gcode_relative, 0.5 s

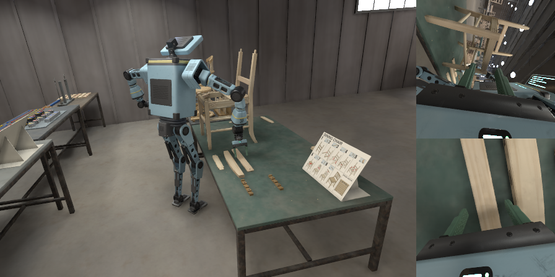R 110 -549 620, -25 -29 -92, -76 65 -1, 82. L 169 391 945, 49 -87 0, 0 0 100, 44. Base. Camera -1491 -1544 1517, 72 59 -36, 61 -79 -8

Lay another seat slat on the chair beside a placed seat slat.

T1 G91 G1 X-2.6 Y-2.6 Z-17.8
